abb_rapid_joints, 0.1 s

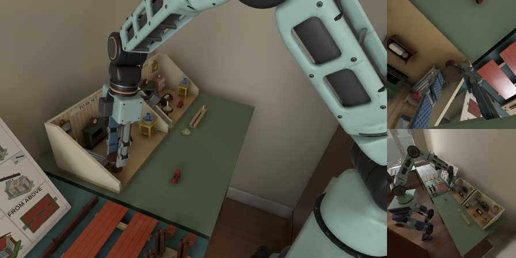R joints -33 42 -29 93 37 51 -94, 560 164 94, 3 17 -99, -99 16 0, 43. Torso joints 320. Base. Camera 103 436 557, 50 -65 -58, -74 -66 10
MoveAbsJ [-32.9,41.6,-28.7,93.2,36.6,51.2,-93.8], vmax, fine, tool0;
g_MoveTo 42.9;
Set_torso [319.9];
Set_base [0.0,0.0,0.0];

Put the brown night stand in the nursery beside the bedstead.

MoveAbsJ [-32.6,42.1,-28.3,93.4,36.9,50.5,-94.2], vmax, fine, tool0;
g_MoveTo 40.1;
Set_base [-0.1,0.1,0.0];
